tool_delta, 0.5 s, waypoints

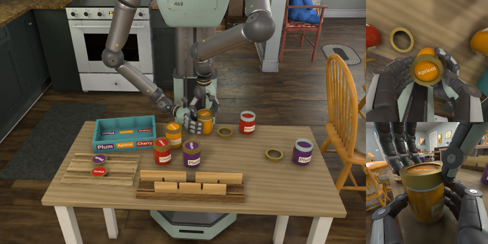R 86 860 1292, 80 8 -59, -59 0 -80, 64, tips 0 -43 145, 23 38 146, 0 39 147, -23 39 146. L 86 800 1293, 4 100 1, -97 4 -23, 64, tips 0 40 144, 23 -35 146, 0 -42 146, -23 -35 146. Base. Camera 1703, -1 55 84, 100 2 0

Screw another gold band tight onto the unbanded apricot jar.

R500500499500500500485t500538489i500478496m500479496r500478496 L498497502500505622485t500463489i500521495m500524496r500520495 B500500500
